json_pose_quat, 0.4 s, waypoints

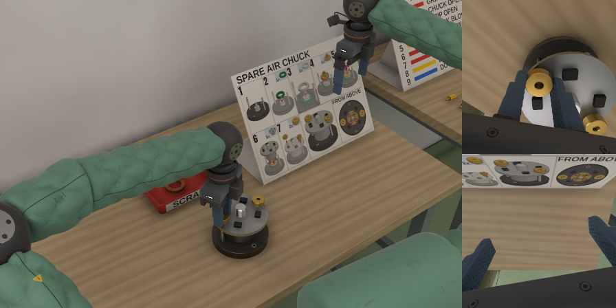R 532 -680 244, 0 0 -100, 0 -100 0, 110. L 546 -203 104, 0 1 -100, 27 -96 0, 28. Camera -40 418 986, 52 -57 -64, -75 -67 -1
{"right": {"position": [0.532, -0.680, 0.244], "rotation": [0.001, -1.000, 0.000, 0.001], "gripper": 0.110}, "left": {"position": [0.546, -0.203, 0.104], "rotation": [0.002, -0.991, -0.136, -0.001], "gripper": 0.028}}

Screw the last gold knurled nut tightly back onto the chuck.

{"right": {"position": [0.531, -0.680, 0.245], "rotation": [0.000, -1.000, 0.000, 0.001]}, "left": {"rotation": [0.002, -0.943, 0.332, 0.001], "gripper": 0.019}}
